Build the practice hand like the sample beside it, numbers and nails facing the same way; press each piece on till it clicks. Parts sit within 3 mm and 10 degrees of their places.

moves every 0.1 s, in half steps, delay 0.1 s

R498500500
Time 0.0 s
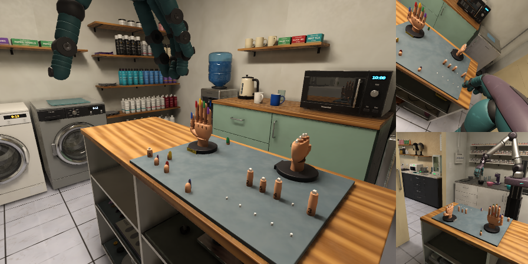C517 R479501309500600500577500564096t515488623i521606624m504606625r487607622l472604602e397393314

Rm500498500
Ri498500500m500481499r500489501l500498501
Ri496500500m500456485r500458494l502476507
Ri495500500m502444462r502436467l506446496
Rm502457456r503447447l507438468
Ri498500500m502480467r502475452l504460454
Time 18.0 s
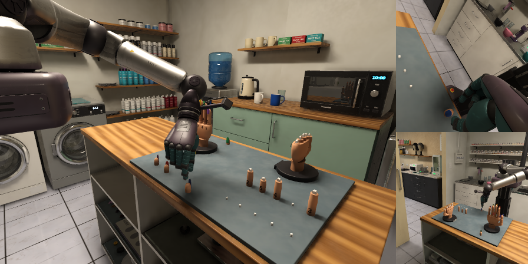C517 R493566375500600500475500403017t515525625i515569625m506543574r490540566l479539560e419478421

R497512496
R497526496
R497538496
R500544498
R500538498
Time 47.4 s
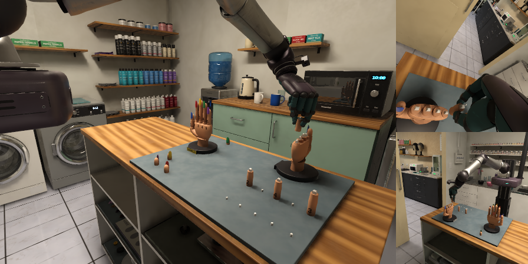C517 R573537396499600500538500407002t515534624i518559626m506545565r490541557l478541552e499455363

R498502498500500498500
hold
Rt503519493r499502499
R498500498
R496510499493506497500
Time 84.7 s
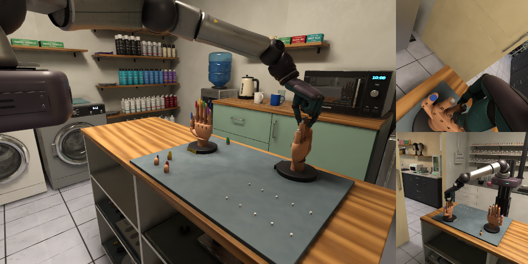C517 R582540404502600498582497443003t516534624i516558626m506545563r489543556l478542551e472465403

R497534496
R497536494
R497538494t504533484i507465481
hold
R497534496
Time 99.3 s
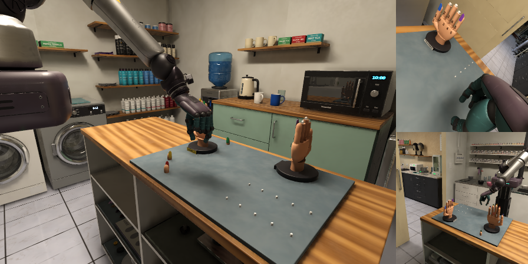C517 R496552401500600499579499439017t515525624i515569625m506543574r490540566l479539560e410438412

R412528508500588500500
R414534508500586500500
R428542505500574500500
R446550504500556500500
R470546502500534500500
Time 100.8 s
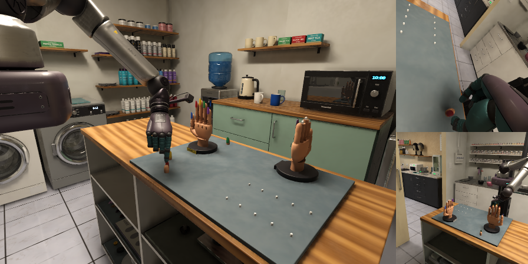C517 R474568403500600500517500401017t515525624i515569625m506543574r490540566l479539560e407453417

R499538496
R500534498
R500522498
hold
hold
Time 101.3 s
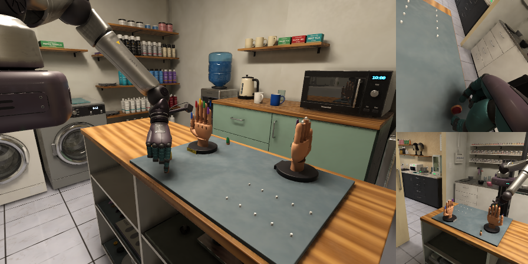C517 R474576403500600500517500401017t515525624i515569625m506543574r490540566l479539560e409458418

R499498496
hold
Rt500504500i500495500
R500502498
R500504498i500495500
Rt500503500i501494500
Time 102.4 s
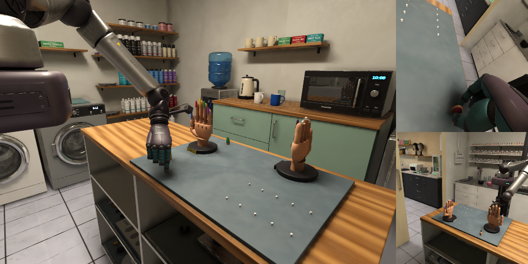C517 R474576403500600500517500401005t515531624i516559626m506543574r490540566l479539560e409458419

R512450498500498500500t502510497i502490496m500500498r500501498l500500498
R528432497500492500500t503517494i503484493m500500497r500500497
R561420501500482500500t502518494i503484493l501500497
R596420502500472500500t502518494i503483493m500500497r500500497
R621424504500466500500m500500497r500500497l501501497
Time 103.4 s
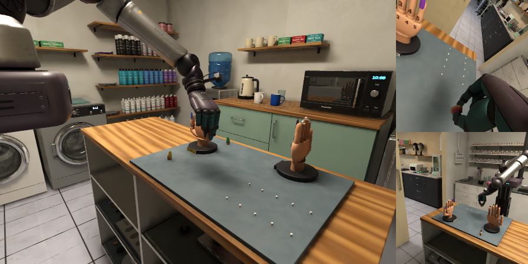C517 R514548405499600499554500416003t515532624i517557625m506544566r490540559l479540554e427443414

R639448503502460500500
R639450503502460500500
R639450503500460498500i502484494m500501498r500501499l500501498
R639452505500460498500
R639454505502460498500
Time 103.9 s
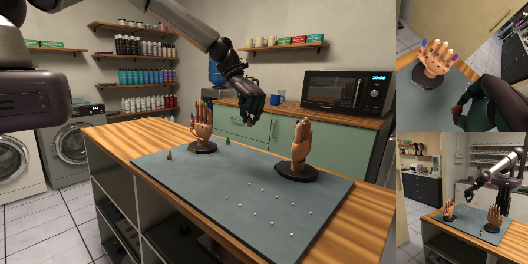C517 R543537406500600499575500434003t515532624i516557625m507544564r490541557l478541552e443440410

R641454504502460500500r499501499
R641456504502460500500
R639458503502460500500
R622468502502464500500
R600478502502470498500
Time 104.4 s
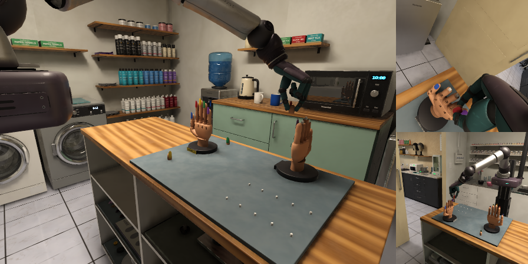C517 R578527407499600499593500463004t515533623i516557625m507545563r490542556l478542551e471441395

R560496503502482498500
R525512502
R504514501502498500500
hold
hold
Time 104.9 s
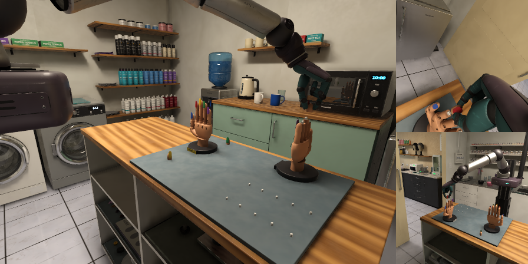C517 R586528408500600500596500471004t515533623i516557625m507545563r490542556l478542551e478445391

hold
R498500498
hold
R496500499
R496500499
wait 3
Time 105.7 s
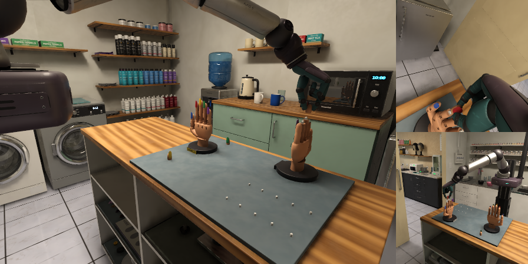C517 R585528408500600500596500471004t515533623i516557625m507545563r490542556l478542551e478445391

R499514496499508496500
R501526494497512493500
R499530494497512493500
R501522494
R499514496
R499512496
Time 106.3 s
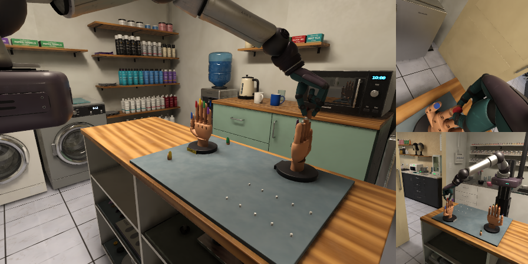C517 R586533407504600498593496465004t515533623i516557625m507545563r490542556l478542551e477450394

R497510496
R497512496
hold
hold
hold
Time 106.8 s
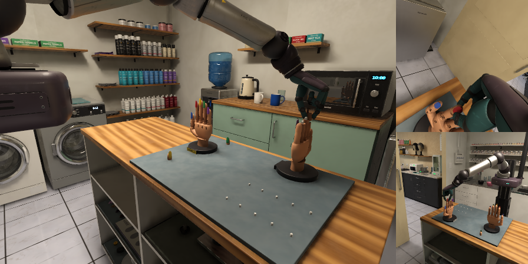C517 R586534407504600498594495465003t515533623i516557625m507545563r490542556l478542551e477451394

R497510496t504525490i505475488r500501500l500500501
R497514496t505531486i507469483
R495522497t505532486i507468483
R495526495t505532485i507468482l501500500
R495532495
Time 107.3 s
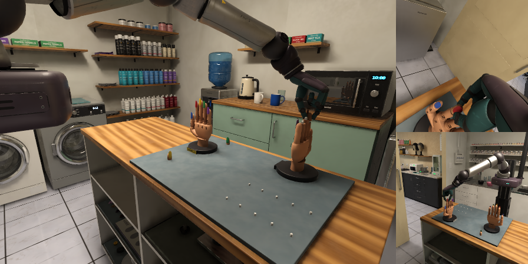C517 R586536407504600498594495465002t516534623i516557625m507545563r490543556l478542551e477452395

R495532495
R495534495
R495536495
R495536495499500504500
R495534495
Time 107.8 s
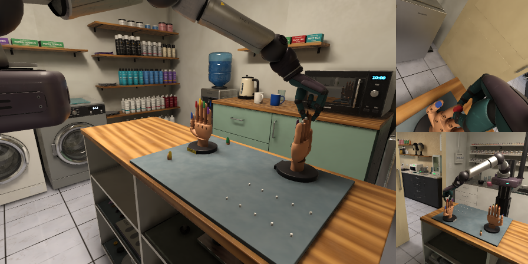C517 R586536407505600499594494465002t516534623i516557625m507545563r490543556l478542551e477452395

R495520495
R497506496
R497504496
hold
hold
R495502497t503525490i505475488
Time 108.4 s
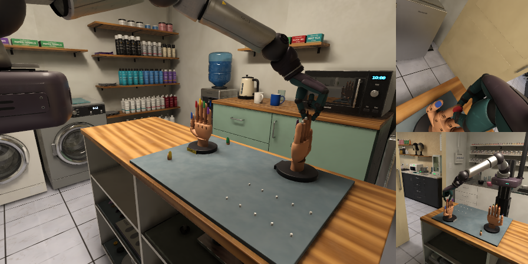C517 R586536407504600498594496465002t516534623i516557625m507545563r490543556l478542551e477452394

R495500497t501509498i502491497
R497496496t500499500i500501500
R495490497t500497500i500503500
R496470499500498500500t500495500i499504500
R491450506500492500500t500491500i499510499m500498503r500498503l501498502
R473442529500468500500t500493501i499510500m500499507r500499503l500499503
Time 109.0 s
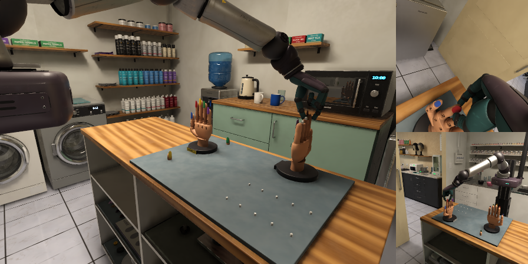C517 R585533407504600498594496466008t516530623i516561625m507545563r490543556l478542551e476448394

R451450554500442502500t499496501i499506500m500499505r500498507l501498506
R434474573500422502500m500500506r500500504l500499505
R430498580500416502500t500501500i500499500m500500505r500500504l500500503
R430518582500414502500t500501500r500500502l500500502
R430526584500414502500r500500502
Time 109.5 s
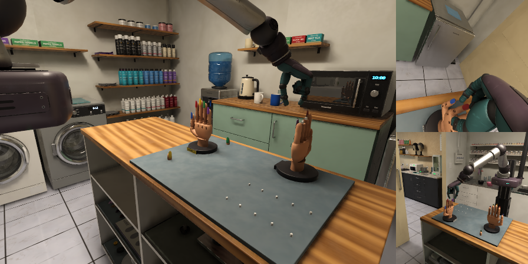C517 R575526419503600499600497508017t515524624i515569625m507543571r490541563l478540557e472433388

R430532582502414502500m500501502
R428536583502414502500r500500502l500500501
R430538582503414504500r500499501
R432542582500414502500r500499501
R434546581500414502500
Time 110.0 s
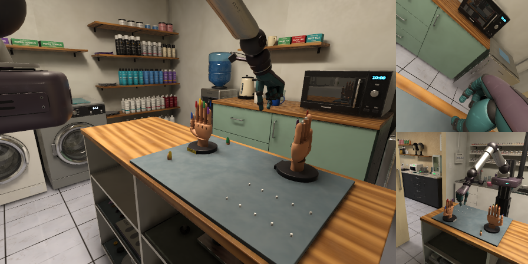C517 R557535441502600500568499574017t515525624i515569625m507544574r490541565l478540559e488434368

R432550582500414502500l501499501
R433554580501416504500
R433560578501418504500
R435572575500420502500
R438582571500424502500
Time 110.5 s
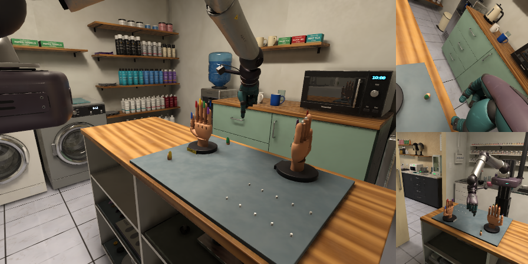C517 R543545458501600500514500599017t515525624i515569625m507544574r490540566l479539560e497453366

R451588552500442500500
R467586531500464500500
R484566511502482500500
R492544501
R498520498
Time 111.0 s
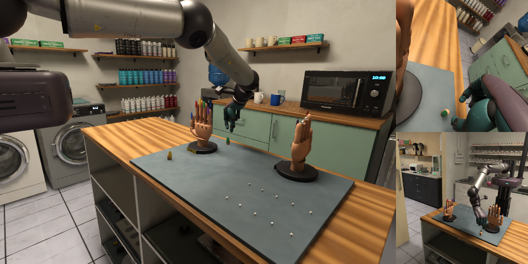C517 R534564469500600500473500596017t515525624i515569625m507544574r490540566l479539560e494481379

hold
R500500498
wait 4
R499496496
hold
hold
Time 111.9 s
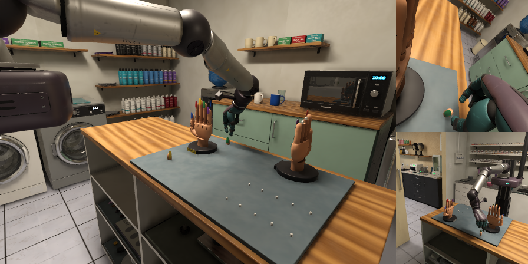C517 R534566469500600500473500596017t515525624i515569625m507544574r490540566l479539560e494482379

R499496496
hold
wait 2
R498512498
R496526501
R494538501
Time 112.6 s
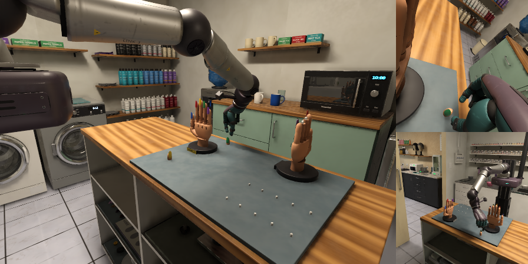C517 R534567469500600500473500596017t515525624i515569625m507544574r490540566l479539560e493483380

R496542499
R498536498
R497526496
R497514496
hold
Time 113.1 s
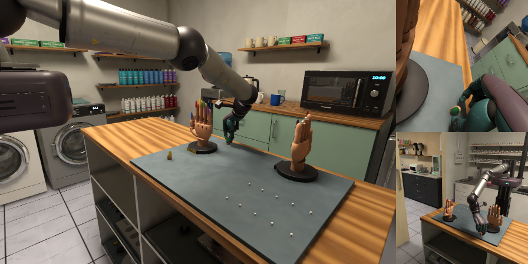C517 R533575470500600500473500596017t515525624i515569625m507544574r490540566l479539560e491491382

hold
hold
R498500498t500505500i500495500
R498502498
R497502496t500505500
R499500496t500504500i500495500
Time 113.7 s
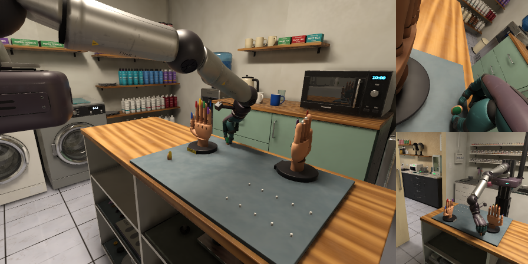C517 R533576470500600500473500596011t515529624i515565625m507544574r490540566l479539560e490492382

Rt500504500i501495500
R499496496t500504500i501495500
R497486496t500504500i501495500
R499472496500502500500t500503499i500497499
R504448491500506500500t500509497i501490497m500500498r500500498l500501498
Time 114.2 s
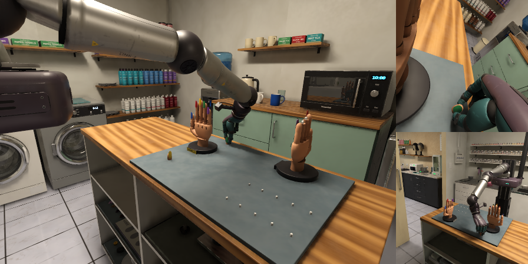C517 R534575470500600500473500596005t515533625i516560626m507544574r490540566l479539560e491489382

R510428480500514500500t501516494i502484494m500500497r500500497l501500497
R524414455500532500500t502518493i503483493
R538412432500550500500t502518494i503482493m500500497r500500497l501500497
R549416414500566500500m500500497r500500497
R553424405500572502500m500500497l500500497
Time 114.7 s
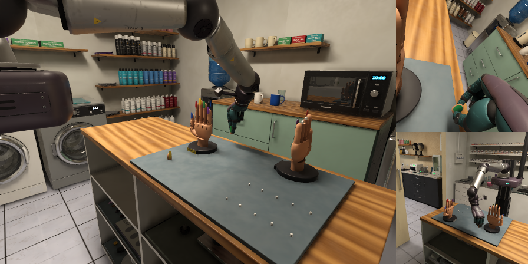C517 R538561464501600500490500600002t515534624i516559625m507544571r490540563l479539557e498470371

R557432402500576502500m500500497r500500497l500500498
R559436402500578500500
R559438402498578500500m500500497r500501497l500501498
R559440400498578500500
R559442400498578500500m500500497r500501498l500501498
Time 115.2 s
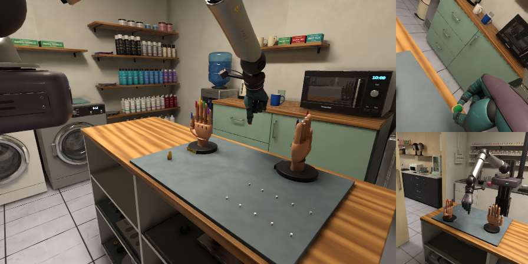C517 R552544440500600500553500585003t515534624i516559625m507544567r490540558l479540553e492437362

R561442401500580498500
R561444401500580498500m500500497r500501499l500501499
R561444401498580500500
R561446401498580500500
R561448403498578500500r499501499l500501499
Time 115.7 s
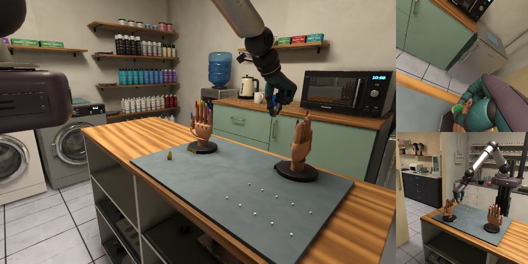C517 R565533419499600500590500543003t515534624i516559625m507545563r490542557l478541551e480426372

R553456415498570498500
R544470429498558498500
R526492456498538498500
R512510479498518500500
R501516496
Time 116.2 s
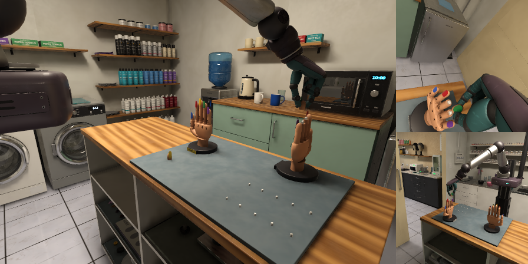C517 R577525400500600501600500492003t515534624i516559625m507544563r490542556l478542551e473430385

hold
hold
hold
hold
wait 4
R499516496501500494500
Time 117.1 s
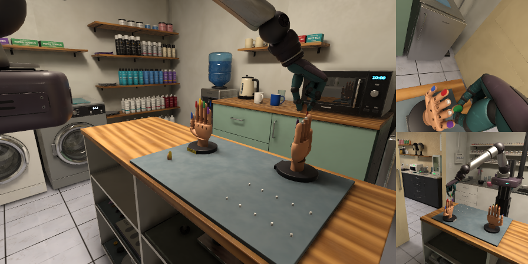C517 R577527400500600500600500491003t515534624i516559625m507544563r490542556l478542551e474431385

R499530494501500492500
R497534494501500492500
R497524496
R498516498
R498510498
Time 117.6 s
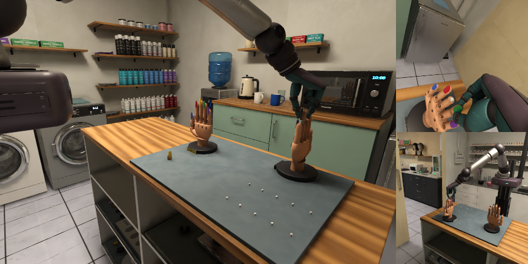C517 R577533400504600500600496491003t515534624i516559625m507544563r490542556l478542551e474434388

R498510498
R497510496
R497510496
hold
hold
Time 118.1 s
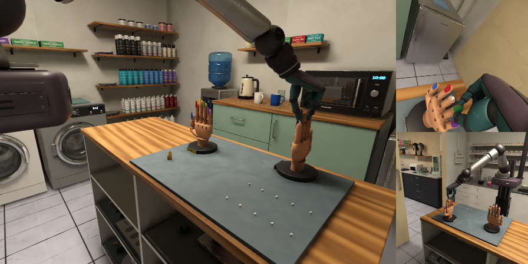C517 R577533399505600500600495491002t515534624i516559625m507544563r490542556l478542551e474435388

R498510498t503521492i504479491r500501500
R497514496t505532485i507469484l501500501
R495520497t505533484i507468483
R495526497
R493532495
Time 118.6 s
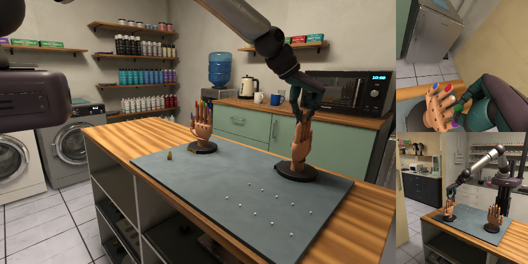C517 R577535399505600500600495492001t515535623i516559625m507544563r490543556l478542551e474435388

R495532495
R493534493
R493536493
hold
R495532495
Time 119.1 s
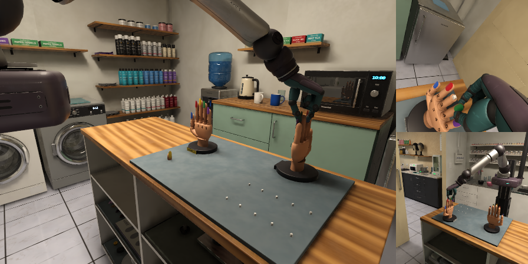C517 R577535399506600501599494492001t515536623i516559625m507544563r490543556l478542551e474436389

R495520495
R495506497
R495504497
hold
hold
R495502495t503525489i505474488
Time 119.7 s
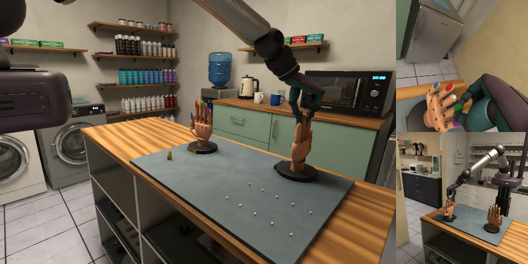C517 R577535399505600500600495492001t515536623i516559625m507544563r490543556l478542551e474435388

R495500495t501509497i502491497
R495496495t500499500i500501500
R495490497t500497500i499503500
R495470497t500495500i499504500
R488452500500494500500t499490500i499507499m500501504r500498503l501498503
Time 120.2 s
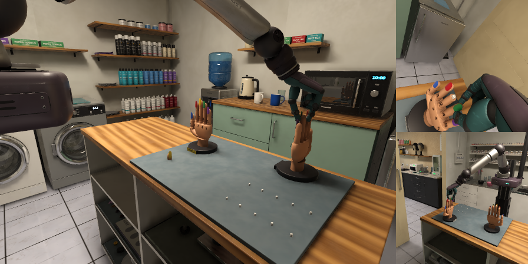C517 R577533399504600500600496491006t515533623i515564626m507544563r490543556l478542551e473434388

R459442508500472502500t500492501i500507500m500499504r500499503l500499502
R424450518500448502500i500504500m499499508r500498507l501498505
R399470525500432502500m499499508r500500504l500499503
R387490529500424502500i500499500r500500504
R386508531500422502500m500500502r500500502l500500502
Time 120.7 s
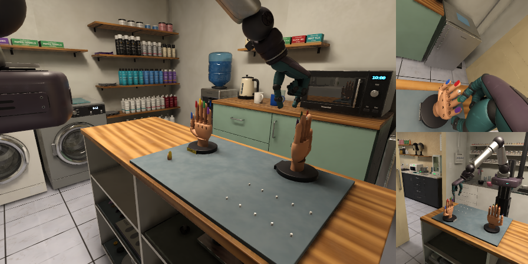C517 R560525403503600501596497529017t515525624i515570625m506543573r490541563l478540556e471415370

R388514533500422502500m500500502r500500502
R388520533500422502500r500500502
R386522533500422502500l500500502
R386528533500422502500r500499501
R388530533502422502500r500499501
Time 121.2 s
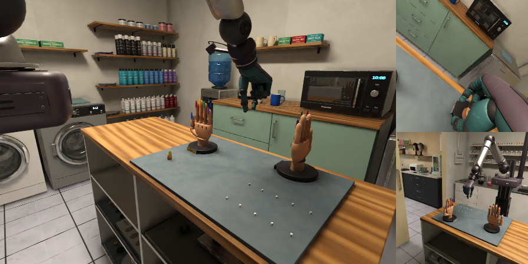C517 R534530411501600501562499579016t515525624i515569625m506543574r490541565l478540559e480413341

R388534531502422502500
R388534531502424502500
R388538531500424502500
R388540531500424502500
R390544531498424502500
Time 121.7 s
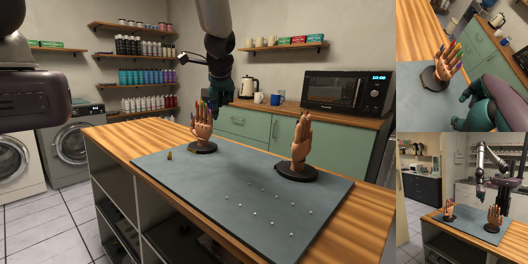C517 R509538418501600501506499600016t515525624i515569625m506543574r490540566l478540559e492428326

R389546529500426502500
R389550529500426500500
R390554531500426500500
R394560530498428500500
R401570527498434500500
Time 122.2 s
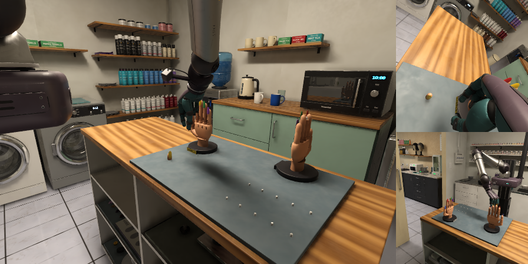C517 R485550425500600500450500586016t515525624i515569625m506543574r490540566l478540559e502447331

R424576518500450500500
R449578511500468500500
R474562505500484500500
R490542500
R498520498
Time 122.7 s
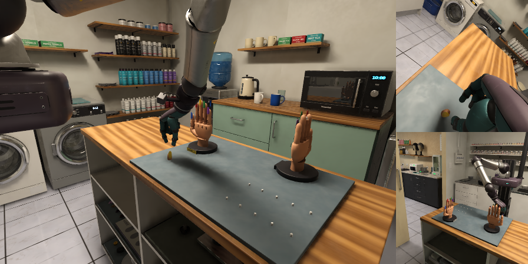C517 R474564428500600500429500571016t515525624i515569625m506543574r490540566l478540559e505460341

hold
hold
hold
R497512496
R495524497
R495538497
